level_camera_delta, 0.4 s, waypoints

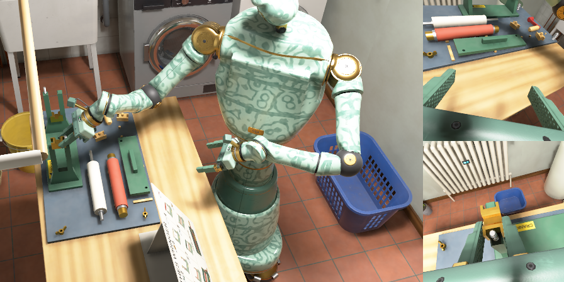R -381 1300 1225, -73 66 -20, -27 0 96, 27. L 103 1359 1242, -81 53 25, 29 -1 96, 110. Base. Camera 1532, 7 71 70, 100 -9 0

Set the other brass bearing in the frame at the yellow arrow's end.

R500561499500500500473 L500500500 B500500500
